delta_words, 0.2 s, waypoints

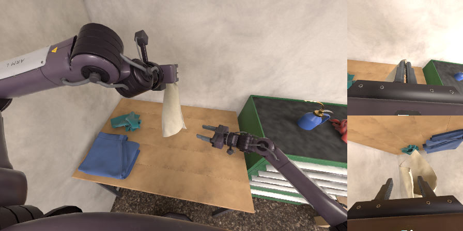R 147 582 396, -80 31 51, -54 0 -84, 60. L -12 250 422, 35 41 84, 93 -22 -29, 4. Base. Head 9 49. Camera 1605, 0 75 66, 100 0 0

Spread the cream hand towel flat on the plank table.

L right 0 tipaway 0 close 4 B500500500
